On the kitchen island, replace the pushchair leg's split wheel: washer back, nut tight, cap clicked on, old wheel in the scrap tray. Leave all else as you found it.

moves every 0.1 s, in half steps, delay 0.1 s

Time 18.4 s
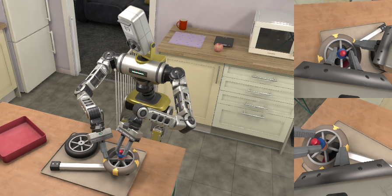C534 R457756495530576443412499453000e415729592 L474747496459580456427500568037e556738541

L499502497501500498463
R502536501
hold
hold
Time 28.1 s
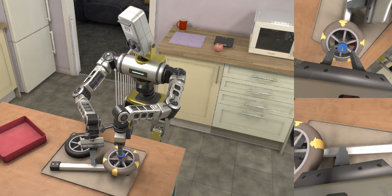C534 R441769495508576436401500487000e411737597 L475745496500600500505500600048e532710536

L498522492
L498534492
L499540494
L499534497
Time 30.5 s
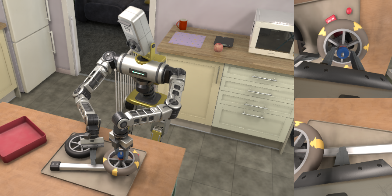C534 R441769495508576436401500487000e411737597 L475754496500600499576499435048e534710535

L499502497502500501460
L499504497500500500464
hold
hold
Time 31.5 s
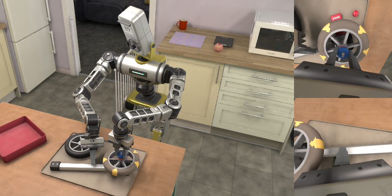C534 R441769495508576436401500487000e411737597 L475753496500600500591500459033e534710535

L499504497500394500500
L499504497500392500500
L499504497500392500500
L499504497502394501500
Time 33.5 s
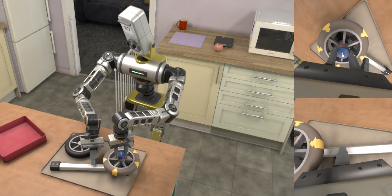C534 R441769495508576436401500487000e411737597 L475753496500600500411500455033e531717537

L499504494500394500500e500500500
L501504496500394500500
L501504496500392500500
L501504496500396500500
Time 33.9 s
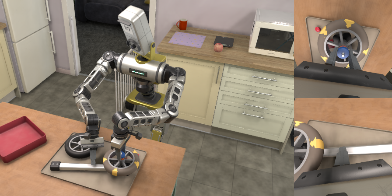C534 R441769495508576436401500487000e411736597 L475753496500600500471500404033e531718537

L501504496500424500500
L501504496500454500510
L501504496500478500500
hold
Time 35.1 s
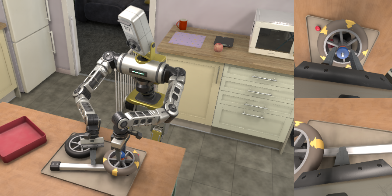C534 R441769495508576436401500487000e411736597 L475753496500600500447500415043e531717537

L499502497500608500500
L499504497500606500500
L499504497500606500500
L499502497500608500500
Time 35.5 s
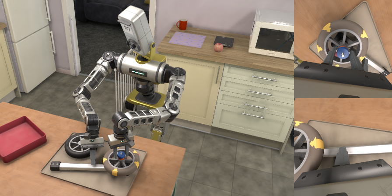C534 R441769495508576436401500487000e411736597 L475753496500600499402500480043e532715536

L499502497501608498500
L499502497501606498500
L499504497502608501500
L499504497502608501500
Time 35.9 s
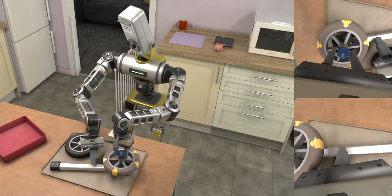C534 R441769495508576436401500487000e411736597 L475753496500600500413500549043e533714536

L498502496500606500500
L498502496500606500500
L499502497500608500500
L501502496500608500500e498502499
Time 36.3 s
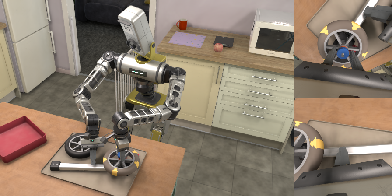C534 R441769495508576436401500487000e411736597 L475753496500600500475500597043e533712536

L499504497500608500500
L499504497501608498500
L499502497501606498500
L499502497500606500500
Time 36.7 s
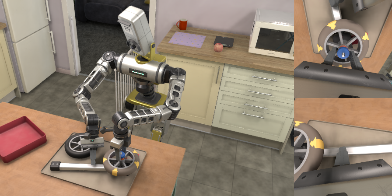C534 R441769495508576436401500487000e411737597 L475753496500600500561500579043e533712536

L499502497502608501500
L499502497500608500500
L498504499500608500500
L499504497501608498500
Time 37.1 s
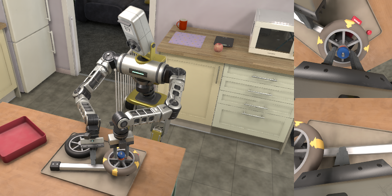C534 R441769495508576436401500487000e411737597 L475753496500600499598500520043e534711535

L499504497501606498500
L498502496500602500500
L501502496500576500500
L499502497500546500500
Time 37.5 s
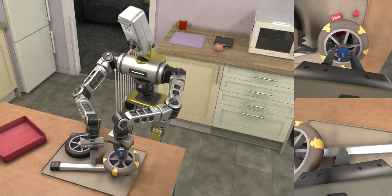C534 R441769495508576436401500487000e411737597 L475753496500600499585500447043e534710535

L499502497500520500500
hold
hold
L498504499503500499460
L498504499503500499460
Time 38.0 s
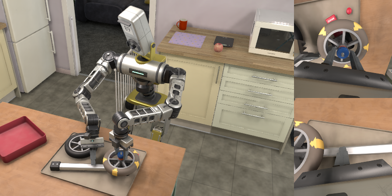C534 R441769495508576436401500487000e411737597 L475753496500600499577500436043e534709535

L499502497500500500466
hold
hold
hold
L498502496500474500500
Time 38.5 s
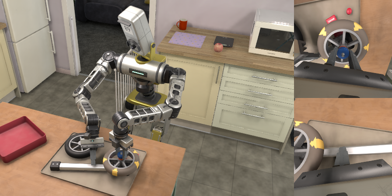C534 R441769495508576436401500487000e411737597 L475753496500600500576500436034e534709535

L498502496500444500500
L499502497500418500500
L499502497500402500500
L499502497500394500500
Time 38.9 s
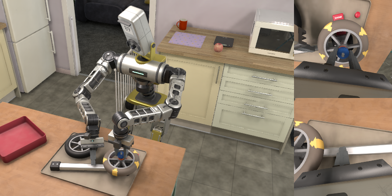C534 R441769495508576436401500487000e411737597 L475753496500600500595500468034e534710535

L498502496500392500500
L498502496500392500500e494508501
L499502497500394500500
L499502497500394500500
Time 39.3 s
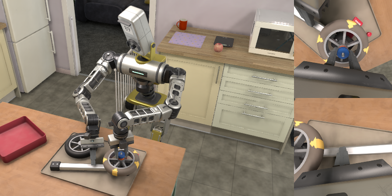C534 R441769495508576436401500487000e411736597 L475753496500600500584500555034e534711536

L499502497500392500500
L499502497500392500500
L498502496500392500500
L498502496500392500500
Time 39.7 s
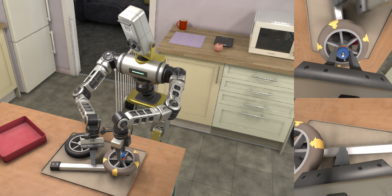C534 R441769495508576436401500487000e411736597 L475753496500600500519500598034e533712536

L499502497500392500500
L499502497500392500500
L499502497500394500500e497510501
L499502497500394500500
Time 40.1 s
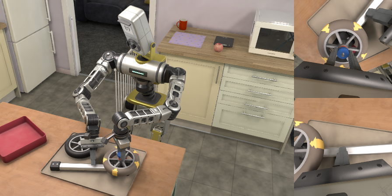C534 R441769495508576436401500487000e411736597 L475753496500600500450500587034e533712536

L498502496500392500500
L498502496500392500500
L499502497500392500500
L499502497500392500500
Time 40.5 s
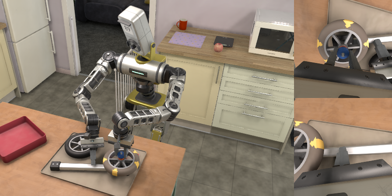C534 R441769495508576436401500487000e411737597 L475753496500600500401500514034e532714536

L499502497500392500500
L499502497500394500500e496512502
L498502496500394500500
L498502496500392500500
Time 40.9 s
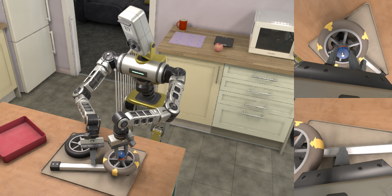C534 R441769495508576436401500487000e411737597 L475753496500600500416500446034e532716536

L499502497500392500500
L499502497500392500500
L499502497500398500500
L499502497500424500500
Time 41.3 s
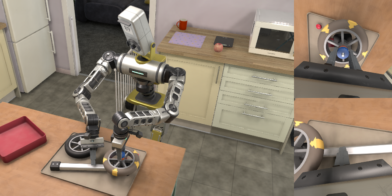C534 R441769495508576436401500487000e411737597 L475753496500600500491500400034e531718537

L498502496500454500510
L498502496500480500500
hold
hold
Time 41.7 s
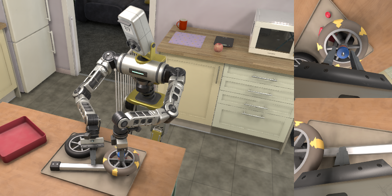C534 R441769495508576436401500487000e411737597 L475753496500600500521500402044e531718537

L499504497501504498500
L501504498501526498500
L499502497500554500500
L499502497500580500500
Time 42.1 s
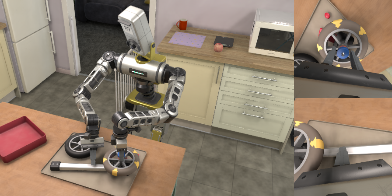C534 R441769495508576436401500487000e411737597 L475753496500600500513500401044e530718537

L499502497500598500500
L499502497500606500500
L499502497500608500500
L499504497503608499500e497498501
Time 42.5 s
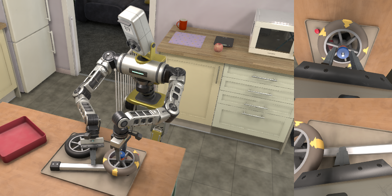C534 R441769495508576436401500487000e411737597 L475753496500600499438499421044e532716536

L499504497501606498500
L498504496500606500500
L499502497500608500500
L499502497500608500500
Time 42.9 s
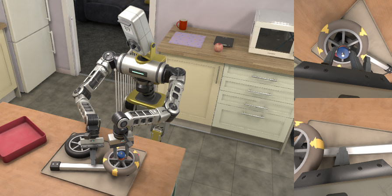C534 R441769495508576436401500487000e411737597 L475753496500600500402500480044e532715536

L499502497500608500500
L499502497502606501500
L498502496502606501500
L498504496500608500500
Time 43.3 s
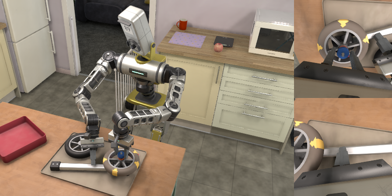C534 R441769495508576436401500487000e411737597 L475753496500600500424500565044e533713536

L499502497500608500500
L501502498500608500500
L499502497500606500500
L499504497500606500500
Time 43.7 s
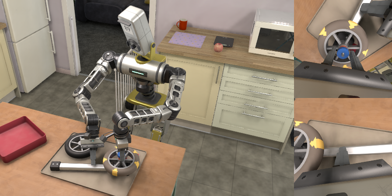C534 R441769495508576436401500487000e411737597 L475753496500600500485500599044e534712536

L498502496500608500500
L499502497500608500500
L499502497501608498500
L499504497501608498500
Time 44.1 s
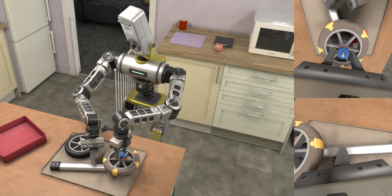C534 R441769495508576436401500487000e411737597 L475753496500600500569500573044e534710535

L498504496500608500500
L499502497500606500500
L499502497500606500500e498502499
L499502497500608500500
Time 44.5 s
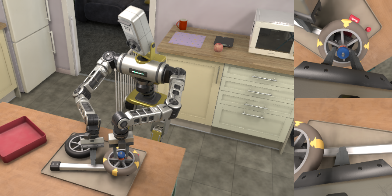C534 R441769495508576436401500487000e411737597 L475753496500600500600500501044e534710535

L498504499501602498500
L499502497501576498500
L498502496500546500500
L499502497500520500500
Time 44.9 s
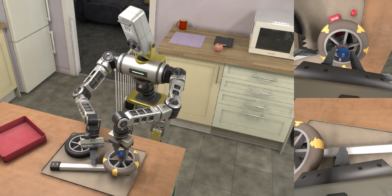C534 R441769495508576436401500487000e411737597 L475753496500600500580500440044e534709535

hold
hold
L498504496500500500460
L498504496502500501460
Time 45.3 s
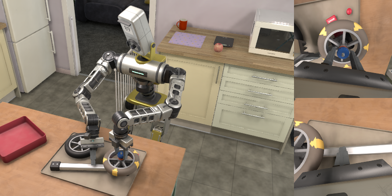C534 R441769495508576436401500487000e411737597 L475753496500600500577500436044e534709535

L499504497502500501460
L499502497500500500490
L499502497500500500490
L499502497502500501490
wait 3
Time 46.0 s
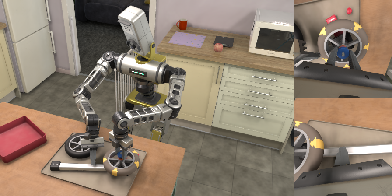C534 R441769495508576436401500487000e411737597 L475753496500600500576500436033e534709535

hold
L499502497500474500500
L499502497500444500500
L499502497500418500500
L499502497500402500500
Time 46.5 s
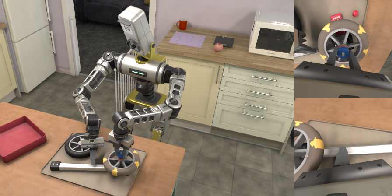C534 R441769495508576436401500487000e411737597 L475753495500600499595500468033e534710535

L499502497502394501500
L498502499500392500500
L498502499500392500500
L498502499502394501500
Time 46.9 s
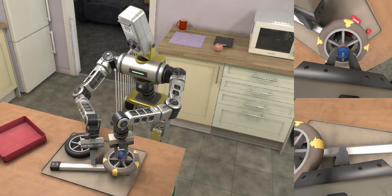C534 R441769495508576436401500487000e411737597 L475753496500600499593500537033e534710535

L498502499502394501500
L498502499500392500500e499510502
L497502498500392500500
L497502498500394500500
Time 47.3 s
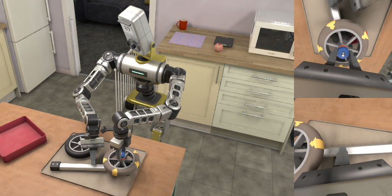C534 R441769495508576436401500487000e411736597 L475753496501600500528500596033e533712536

L497502498499394502500
L498502496499392502500
L498502496500392500500
L498502496500392500500
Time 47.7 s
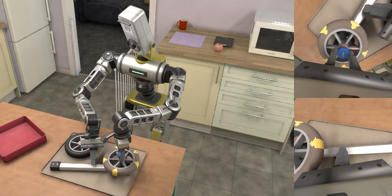C534 R441769495508576436401500487000e411736597 L475753496500600500459500591033e533712536

L498502496499392502500
L498502496500392500500
L498502496500392500500e496512502
L498502496500394500500
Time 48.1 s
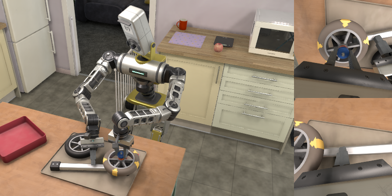C534 R441769495508576436401500487000e411737597 L475753496500600500403500523033e532714536

L498502496500394500500
L498502496500392500500
L499502494500392500500
L499502494498392499500
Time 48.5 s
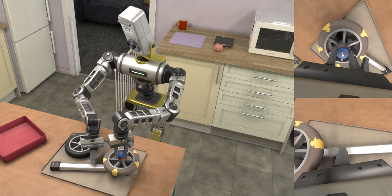C534 R441769495508576436401500487000e411737597 L475753496500600500416500446033e532716536

L501502496500392500500
L501502496500392500500
L499502497500392500500
L499502497500398500500e493512503
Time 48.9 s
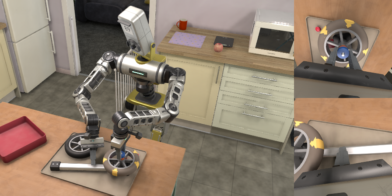C534 R441769495508576436401500487000e411737597 L475753496500600500471500404033e531717536

L499502497500426500500
L499504497501456498510
L499504497501478498500
hold
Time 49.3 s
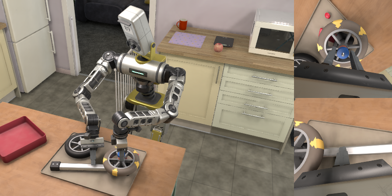C534 R441769495508576436401500487000e411736597 L475753496500600500520500402043e530718537

hold
L499502497500506500500
L499502497500528500500
L499504497500554500500
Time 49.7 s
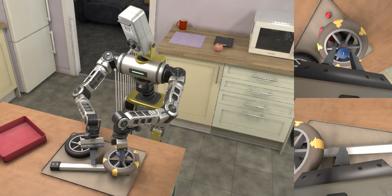C534 R441769495508576436401500487000e411736597 L475753496500600500517500401043e530718537

L499504497500580500500
L499502497500598500500
L499502497500606500500
L499502497501606498500
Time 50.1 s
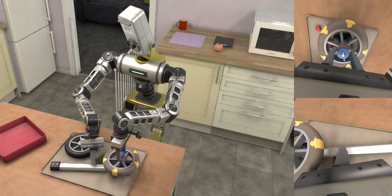C534 R441769495508576436401500487000e411736597 L475753496500600499455499411043e532717537

L499502497501606498500
L498502496502608501500
L499502494502608501500
L499502497500608500500
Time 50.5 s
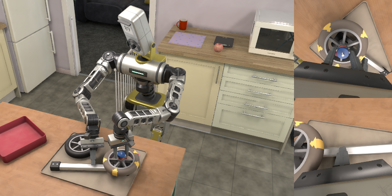C534 R441769495508576436401500487000e411736597 L475753496500600500404500470043e532715536

L498504499500608500500
L499504497500606500500
L499502497500606500500
L499502497500608500500e500502500
